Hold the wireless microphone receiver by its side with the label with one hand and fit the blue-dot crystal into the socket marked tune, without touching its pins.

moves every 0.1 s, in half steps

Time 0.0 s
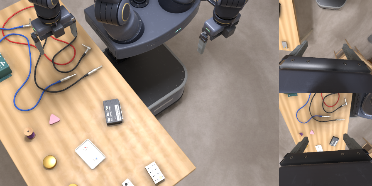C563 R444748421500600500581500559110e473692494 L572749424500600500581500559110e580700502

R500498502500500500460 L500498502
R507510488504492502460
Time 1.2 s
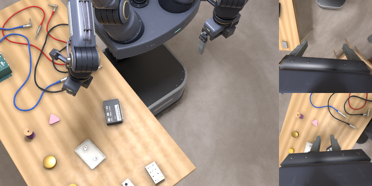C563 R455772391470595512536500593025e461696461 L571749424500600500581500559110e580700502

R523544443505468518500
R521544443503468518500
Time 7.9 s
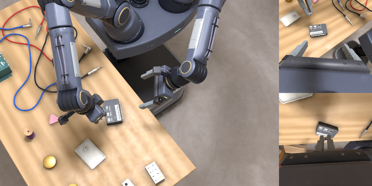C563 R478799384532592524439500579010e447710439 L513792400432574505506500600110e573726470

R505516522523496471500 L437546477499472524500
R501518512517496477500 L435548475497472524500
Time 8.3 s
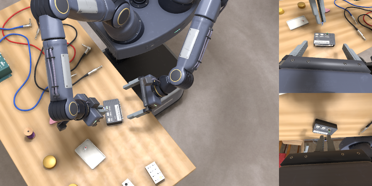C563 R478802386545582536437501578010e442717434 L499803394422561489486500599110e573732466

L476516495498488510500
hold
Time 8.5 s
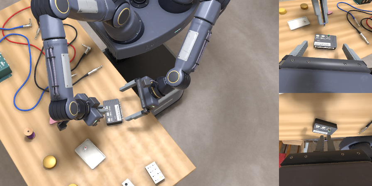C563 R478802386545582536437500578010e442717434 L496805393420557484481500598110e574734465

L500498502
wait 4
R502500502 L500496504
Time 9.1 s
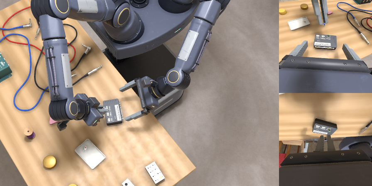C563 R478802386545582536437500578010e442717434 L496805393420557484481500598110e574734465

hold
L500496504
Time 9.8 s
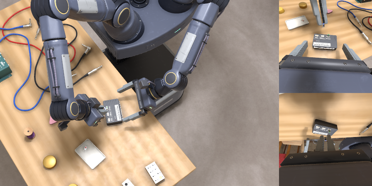C563 R479804387545582536437500578010e442718434 L494809393420558485481500598110e572737463

R500520502 L476540497
R502518504 L480530499
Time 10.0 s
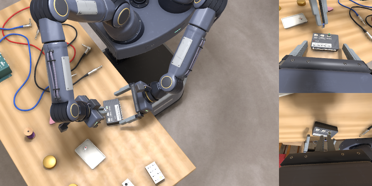C563 R479806387545582536437500578010e441719433 L491814392420557485481500598110e570741461

R502518504 L484524499
L490514500
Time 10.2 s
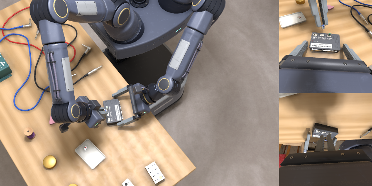C563 R479808387545582536437500578010e441720432 L489817392420557484481500598110e569743460

hold
R500498504
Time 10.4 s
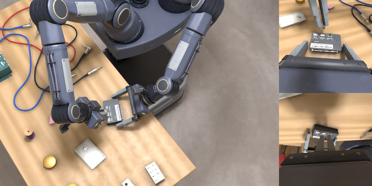C563 R479809387545582536437500578010e441720432 L488817392420557484481500598110e568743460

L500500504
hold
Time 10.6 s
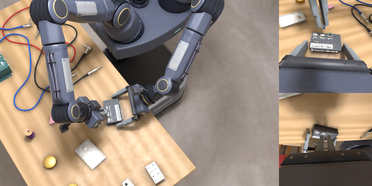C563 R479809387545582536437500578010e441720432 L488818392420557484481500598110e568743460

hold
R504500502500512498500 L502498504500500500475
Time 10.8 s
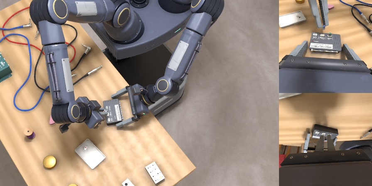C563 R479809387545582535438500578010e441720432 L488818392420557484481500598110e568744460

R506502502502526498500
R504502502502534496500 L500496502
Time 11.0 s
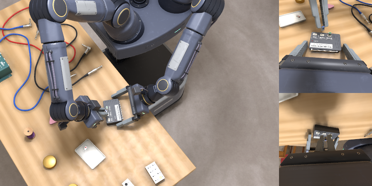C563 R480809387550581531447500585010e441719433 L488818392420557484481500598110e569743460

R504502504502534496500
R504502504500532496500 L500498502
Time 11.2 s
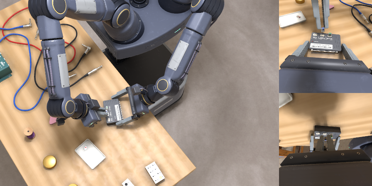C563 R480810387554580525458500591010e440718435 L488817392420558484481500598095e568743460

R506502502500532496500
R506502502502534496500
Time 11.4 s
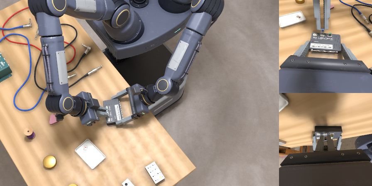C563 R480810387558579519469500595010e440716438 L488817392420557484481500598095e568743460

R504502504502530496500
R502502504500520498500
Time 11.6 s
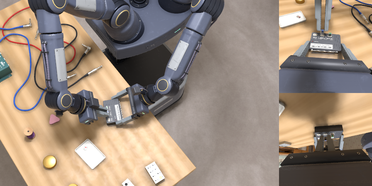C563 R481811387561578513479500598010e440715439 L488817392420557484481500598095e568743460

hold
hold
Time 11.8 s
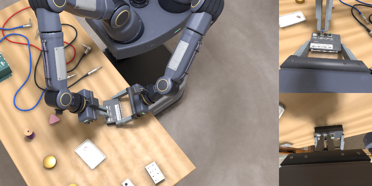C563 R481811387561578512481500598010e440714440 L488817392420557484481500598095e568743460

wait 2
R502502502500500502500
R502506502500500504500
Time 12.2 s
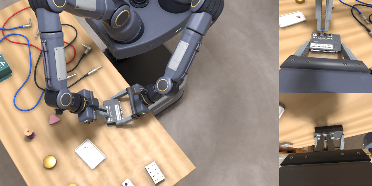C563 R481811387561579512481500598010e440714440 L488817392420557484481500598095e568743460

R502508502
R500508502
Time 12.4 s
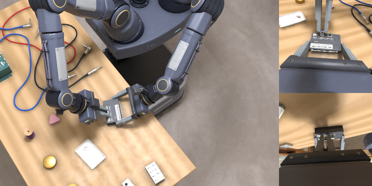C563 R481812387560579512481500598010e440714440 L488817392420558484481500598095e568743460

hold
hold
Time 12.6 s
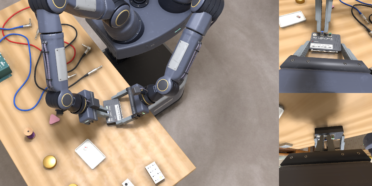C563 R481812387560579512481500598010e440715440 L488817392420558484481500598095e568743460

hold
R500504502500504502500
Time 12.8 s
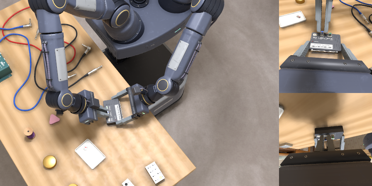C563 R481812387560579512481500598010e440715439 L488817392420557484481500598095e568744460

R500504504500508502500
R500504504498508502500
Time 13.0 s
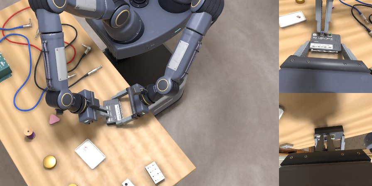C563 R481812387560579511483499599010e440714440 L488817392420557484481500598095e568743460

hold
R500504502
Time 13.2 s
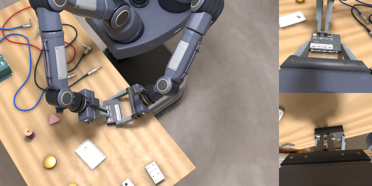C563 R481812387561579509485500599010e440714441 L488817392420557484481500598095e568744460

hold
R500504502500500502500
hold
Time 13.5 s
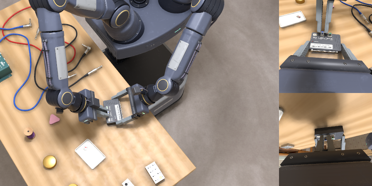C563 R481812387560579510485500599010e440714440 L488817392420557484481500598095e568743460

hold
R500504502
R500506502
R500510502
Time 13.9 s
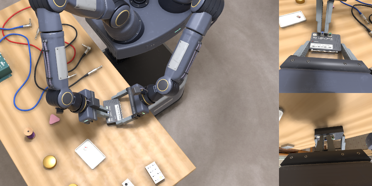C563 R481813387560579510485500599010e440714440 L488817392420557484481500598095e568743460

R500510502
hold
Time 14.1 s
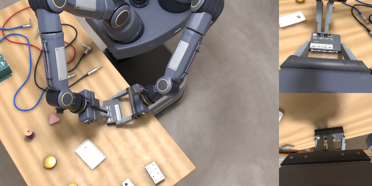C563 R481813387560579510485500599010e440715440 L488817392420557484481500598095e568743460

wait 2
R500500502
R502496502
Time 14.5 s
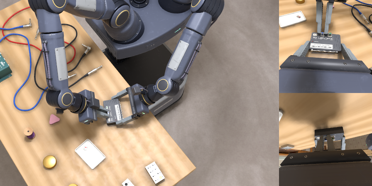C563 R481813387560579510485500599010e440715440 L488817392420557484481500598095e568744460

R502494502
hold
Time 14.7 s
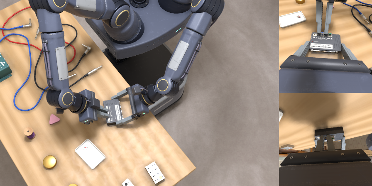C563 R481813387560580509485500599010e440714440 L488817392420557484481500598095e569743460

hold
hold
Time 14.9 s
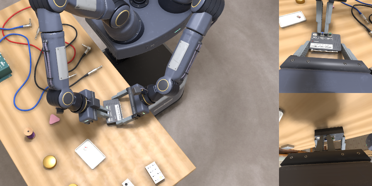C563 R481813387559580509485500599010e440714440 L488817392420557484481500598095e569743460

R502496502 L500500502500500500500
hold
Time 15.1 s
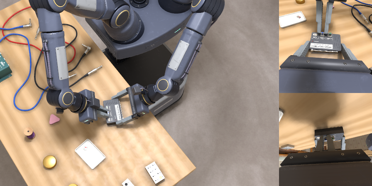C563 R481813387559580509485500599010e441714440 L488817392420557484481500598095e569743460

R502498502500500498510
R500498502500500498503
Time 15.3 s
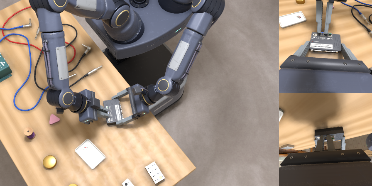C563 R481813387559580509485500599010e440714440 L489817392419557484481500598095e569744460

R500496502
R496494502
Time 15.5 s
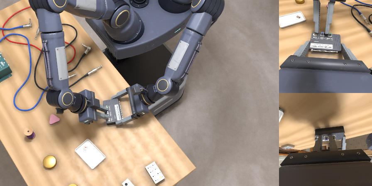C563 R481813387560579509485500599020e440714440 L488817392419557484481500598095e569744460

R494488502
R486476501
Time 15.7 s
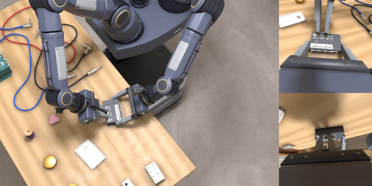C563 R480812387560579509485500599013e441714441 L488817392420557484481500598095e569744460

R480462499
R470446497
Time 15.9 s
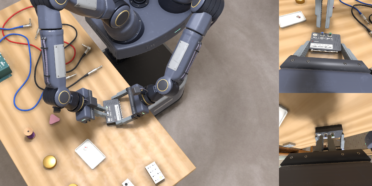C563 R478808387560579509485500599013e441712442 L488817392420557484481500598095e568744460

R464430494
R464424496
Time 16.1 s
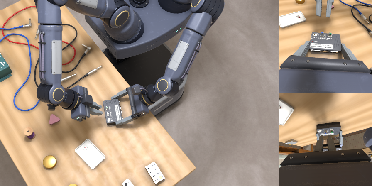C563 R475802386560579509485500599013e443710445 L488817392420557484481500598095e568744460

R466426496
R478454499
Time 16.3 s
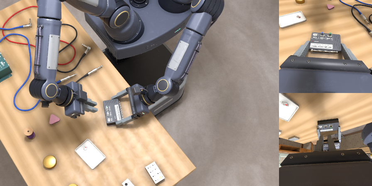C563 R471794385560579509485500599013e445707447 L488817392420557484481500598095e568744460

hold
R500498502
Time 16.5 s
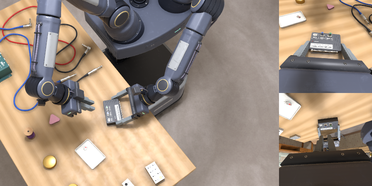C563 R470792385560579509485500599013e445707448 L488817392420557484481500598095e568744460

hold
L502498504500500500515
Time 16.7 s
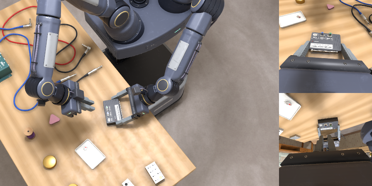C563 R470792385560579509485500599013e445707448 L488817392420557484481500598095e568744460

hold
L500498502
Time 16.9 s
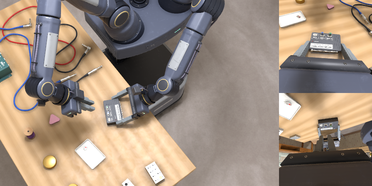C563 R470792385560579509485500599013e445707448 L488817392420557484481500598095e569743460

hold
hold
hold
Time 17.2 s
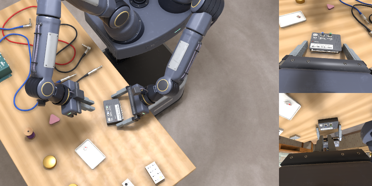C563 R470792385560579510485500599013e445707448 L488817392420557484481500598110e568744460

L504496504
L516480507
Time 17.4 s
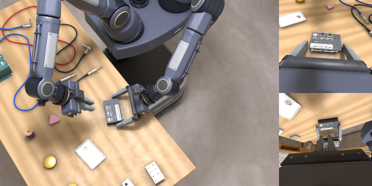C563 R470792385560579510485500599013e445707448 L489817392420557484481500598110e569743460

L530460507
L542442510
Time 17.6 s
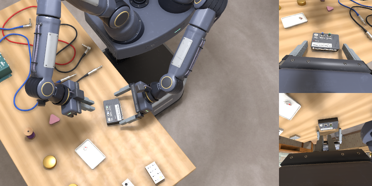C563 R470792385560579510485500599013e445707448 L491814393420557484481500598110e571740462

L545432512
L545422512
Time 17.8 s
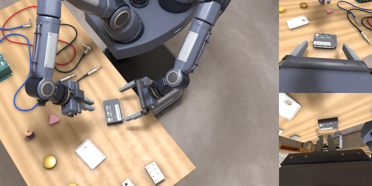C563 R470792385560579510485500599013e445707448 L497805394420557484481500598110e574735464

L544420510
L526450507
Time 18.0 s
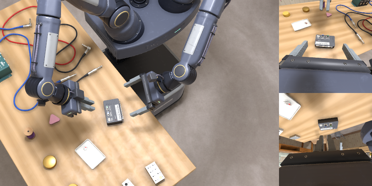C563 R470792385560579510485500599013e445707448 L502797395420557484481500598110e577729468

L510482504
hold
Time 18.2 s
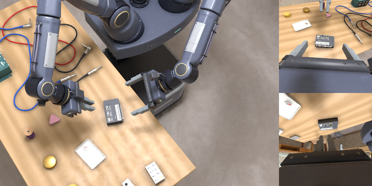C563 R470792385560579510485500599013e445707448 L502796395420557484481500598110e577728469

hold
hold
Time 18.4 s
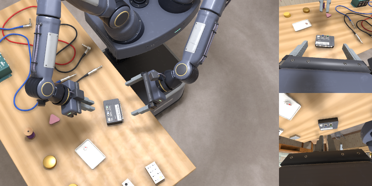C563 R470792385560579510485500599013e445707447 L502796395420557484481500598110e577728469

hold
hold
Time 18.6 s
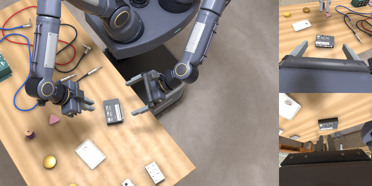C563 R470792385560579509485500599013e445707448 L502796395420557484481500598110e577728469

hold
hold
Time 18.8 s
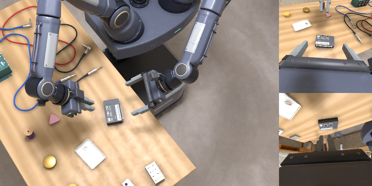C563 R470792385560579509485500599013e445707448 L502796395420557484481500598110e577728469

done
